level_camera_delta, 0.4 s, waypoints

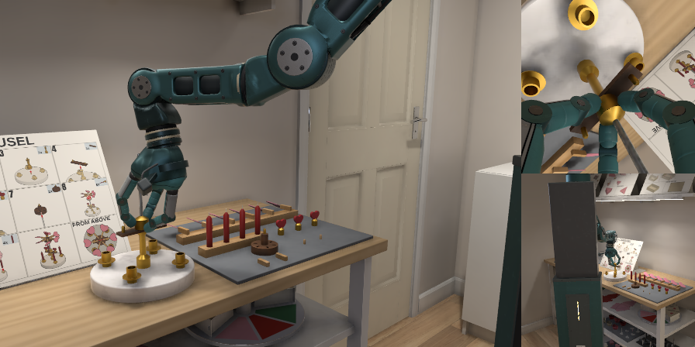R -215 241 811, -37 90 24, -75 -44 49, 21, tips 0 -16 151, 17 10 153, -17 10 152. Base. Camera 1162, 0 18 98, 100 0 0

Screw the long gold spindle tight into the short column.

R499499498500560500485t500516492i475486484m523488486 B500500500
